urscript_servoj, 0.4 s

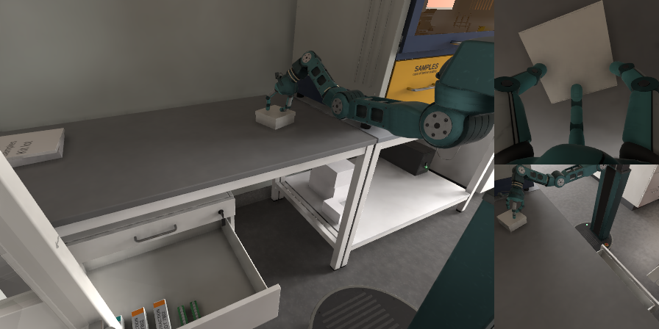R joints 4 73 46 36 -85 121, 753 22 924, 24 0 -97, -50 -85 -12, 68, tips 0 -61 153, 57 33 154, 1 0 145. Torso joints 476. Camera -228 656 1338, 77 -36 -52, -43 -90 0
servoj([0.0667, 1.2753, 0.7984, 0.6241, -1.4777, 2.1086])
rq_move(137)
set_thumb([0.000, -0.061, 0.153])
set_index([0.057, 0.033, 0.154])
set_middle([0.001, 0.000, 0.145])
set_torso([0.476])

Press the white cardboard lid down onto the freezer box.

servoj([0.0232, 1.2965, 0.7307, 0.5045, -1.3229, 2.2355])
rq_move(144)
set_thumb([0.000, -0.058, 0.152])
set_index([0.053, 0.031, 0.153])
set_middle([0.000, -0.001, 0.145])
